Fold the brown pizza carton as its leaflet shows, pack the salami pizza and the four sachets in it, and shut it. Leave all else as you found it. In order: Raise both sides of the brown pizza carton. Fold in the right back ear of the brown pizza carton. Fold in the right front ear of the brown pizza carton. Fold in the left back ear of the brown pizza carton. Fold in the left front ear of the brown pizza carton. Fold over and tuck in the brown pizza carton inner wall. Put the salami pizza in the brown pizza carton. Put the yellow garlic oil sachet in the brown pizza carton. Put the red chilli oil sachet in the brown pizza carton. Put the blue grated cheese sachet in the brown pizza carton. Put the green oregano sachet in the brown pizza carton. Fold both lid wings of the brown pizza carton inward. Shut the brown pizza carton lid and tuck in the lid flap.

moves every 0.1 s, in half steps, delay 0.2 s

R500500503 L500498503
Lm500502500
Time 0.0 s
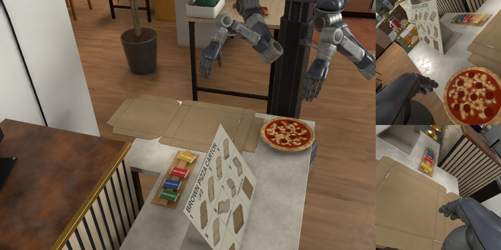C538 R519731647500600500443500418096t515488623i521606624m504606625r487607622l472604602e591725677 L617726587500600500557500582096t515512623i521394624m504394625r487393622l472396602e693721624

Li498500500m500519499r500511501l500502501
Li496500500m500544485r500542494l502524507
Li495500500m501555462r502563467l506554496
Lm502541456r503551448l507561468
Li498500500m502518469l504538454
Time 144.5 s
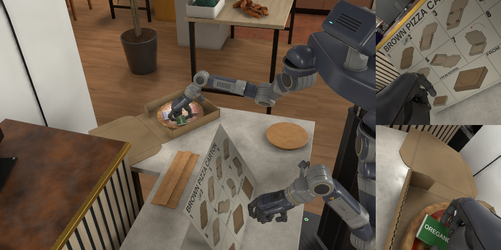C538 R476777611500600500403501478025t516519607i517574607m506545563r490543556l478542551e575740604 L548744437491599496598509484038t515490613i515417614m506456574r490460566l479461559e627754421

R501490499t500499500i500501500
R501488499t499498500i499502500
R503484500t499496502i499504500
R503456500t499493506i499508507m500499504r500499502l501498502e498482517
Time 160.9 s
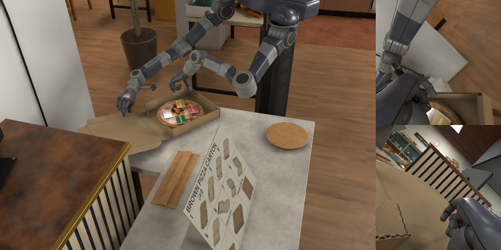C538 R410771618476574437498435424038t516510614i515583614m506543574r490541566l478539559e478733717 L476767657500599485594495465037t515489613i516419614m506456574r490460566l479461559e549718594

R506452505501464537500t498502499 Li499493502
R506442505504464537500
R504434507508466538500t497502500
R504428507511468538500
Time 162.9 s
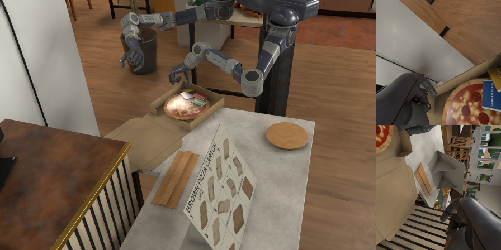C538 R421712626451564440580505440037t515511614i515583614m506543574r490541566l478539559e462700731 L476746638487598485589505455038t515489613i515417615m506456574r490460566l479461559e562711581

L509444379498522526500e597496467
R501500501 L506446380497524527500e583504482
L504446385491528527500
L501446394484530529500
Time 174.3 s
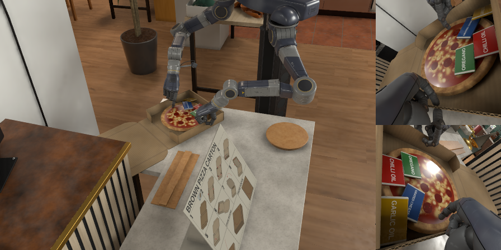C538 R467773649487599501495501400049t516503624i515591625m507544574r490540565l479540559e476727752 L505773594497599487596499472000t516460606i518441607m506455563r490458556l478458551e608718577

Rt499500500 L503504500
hold
R500498500
R500482500
R503466500e486480498
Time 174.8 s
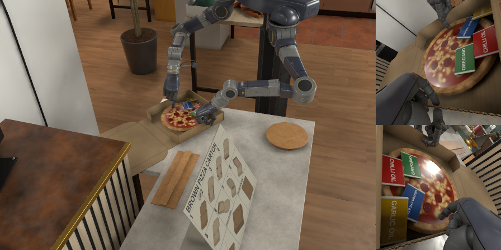C538 R467773649487599501495501400049t515503624i515591625m506544574r490541566l479540559e476727752 L505773594497599487596499472000t516460606i518441607m506455563r490458556l478458551e608719577

R508460497497494497500
R514464494494488495500
R522470491493480490500
R529474489491474489500 Lt504491495r500499500
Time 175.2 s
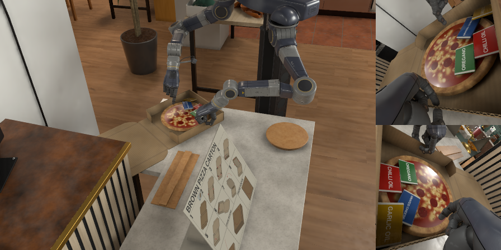C538 R468766649489599499499499400049t515503624i515591625m506544575r490541566l479540559e474723753 L505773594497599487596499472000t516460606i518441607m506455563r490458556l478458551e608719577

R533476485490472488500
R535480483488472486500
R538484483488472486500
R539488482490472485500
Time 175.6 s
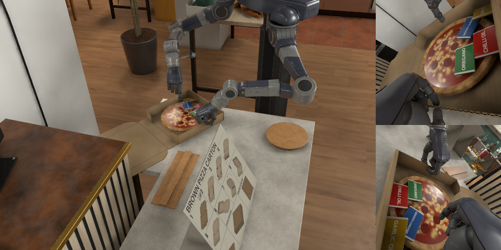C538 R475761645499600490519490402049t515503624i515591625m506544575r490541566l479540559e474723752 L505773594497599487596499472000t516460606i518441607m506455563r490457556l478458550e608719577

R542494482490474485500
R545500479490476485500e501514476
R546502477492476485500e501514470
R542502479494478486500e502516469
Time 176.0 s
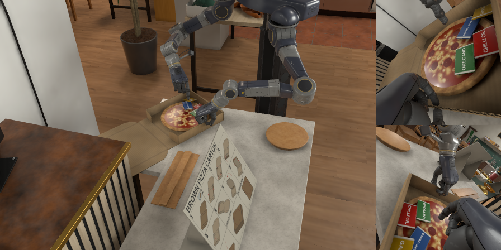C538 R485759641513598483537480409049t515503624i515591625m506544575r490541566l479540559e474726747 L505773594497599487596499471000t516460606i518441607m506455563r490457556l478458550e608719577

R528502488494486492500
hold
hold
hold
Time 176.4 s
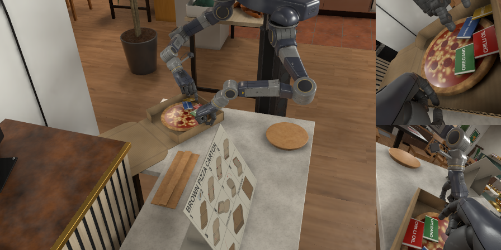C538 R491760637521596482545474415049t515503624i515591625m506544575r490541566l479540559e475729743 L505773594497599487596499471000t516460606i518441607m506455563r490457556l478458550e608719577

R506518503
R509534503503500500500 Lt505491496i502511494
R507534504
R503526503
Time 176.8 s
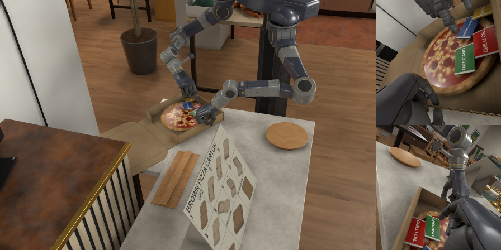C538 R492764638522596482545474414049t515503624i515591625m506544575r490541566l479540559e476731744 L505773594497599487596499471000t516460606i518441607m506455563r490457556l478458550e608719577

R501520501
R501516499
R497510489
R495506479
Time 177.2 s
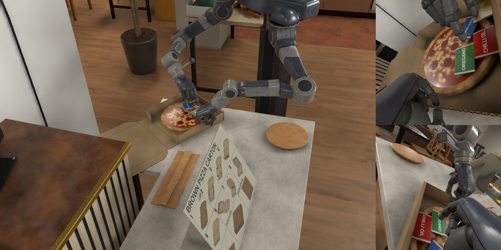C538 R492768638522596483545474414049t515503624i515591625m506544575r490541566l479540559e478733744 L505773594497599487596499471000t517460606i518441607m506455563r490457556l478458550e608719577

R495506473
R493506472t498501500e491494475
R493506472t497501500e492494473
R493506472e496498475
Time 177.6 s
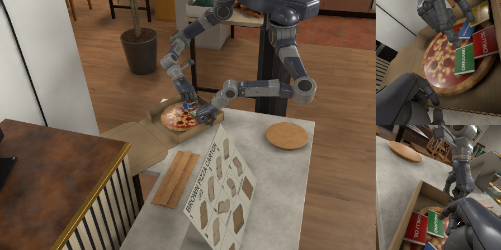C538 R490768633521596484545475414050t517502624i515591625m506544575r490541566l479540559e475731738 L505773594497599487596499471000t517460606i518441607m506455563r490457556l478458550e608719577

R493506472t496501500e498500476
R494504475
R497492486t496502500
R500480500
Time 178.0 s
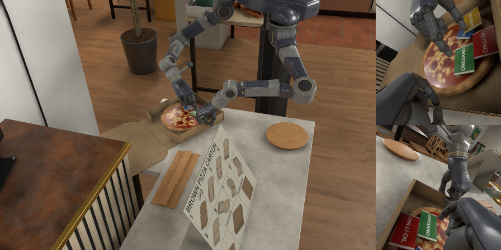C538 R489768627521596484545476414050t516502624i515591625m506544575r490541566l479540559e474729733 L505773594497599487596499471000t517460606i518441607m506455563r490457556l478458550e608719577

R505472518t500500501
R510474536t502500500
R513480551t502499500
R516484556e510502553
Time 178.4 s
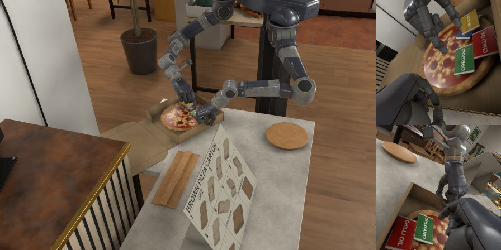C538 R489764630521596483545475414049t514503625i515591625m506544575r490541566l479540559e474729736 L505773594497599487596499471000t517460606i518441607m506455563r490457556l478458550e608719577

R516486559e512500555
R514486555
R510492534
hold
